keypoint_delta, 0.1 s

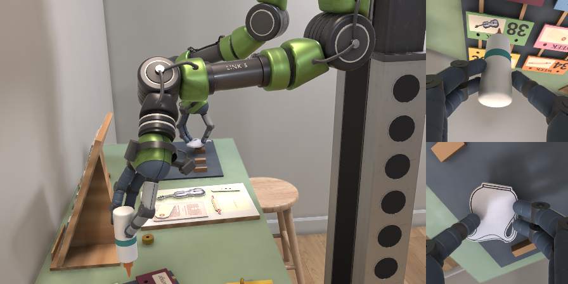R -68 482 1425, 0 100 0, -94 0 35, 36, tips 0 -27 145, 12 26 147, -12 25 147. L -149 367 669, -38 90 -20, 47 0 -88, 25, tips 0 22 145, 12 -19 147, -12 -21 146. Base. Camera 540, -1 33 94, 100 2 0

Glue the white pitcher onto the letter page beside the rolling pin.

R515469468463504513487495489t500517495i500488497m500487496 L500500500494500513508500487t500484494i500513495m500512496 B500500500
